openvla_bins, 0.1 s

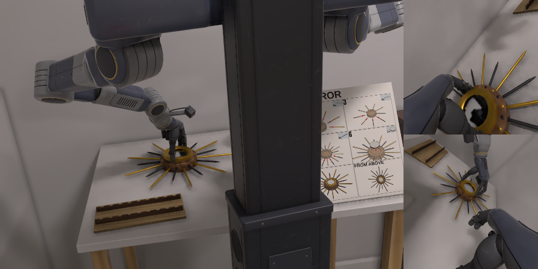R 200 -61 1461, 8 91 40, -100 6 6, 84, tips 15 -3 124, 24 95 126, 6 96 125, -10 40 66, -22 39 59. L -78 51 1466, 9 91 41, -27 41 -87, 88, tips 15 5 125, 23 -99 127, 6 -97 125, -10 -43 56, -22 -42 51. Base. Camera 1479, -9 -91 -40

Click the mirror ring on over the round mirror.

128 128 128 128 128 128 223 128 128 128 128 128 128 128 128 128 128 128 128 128 128 128 129 129 129 128 128 128 194 128 128 128 128 128 128 128 128 128 128 128 128 128 128 128 128 128 128
